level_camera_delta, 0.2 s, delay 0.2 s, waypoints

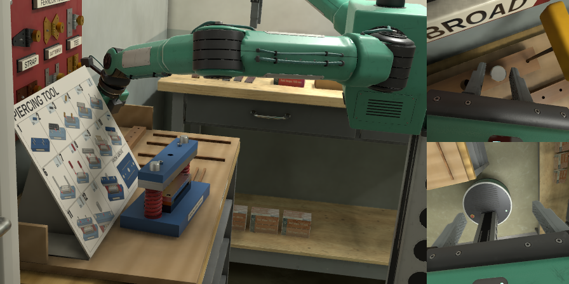R 140 226 1874, 0 100 -1, 16 1 99, 110. L -287 484 1579, -40 87 30, 61 0 79, 40. Base. Camera 566, 2 31 95, 100 -6 0

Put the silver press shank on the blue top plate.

R500500500501500499500 L500500500499499499460 B500500500
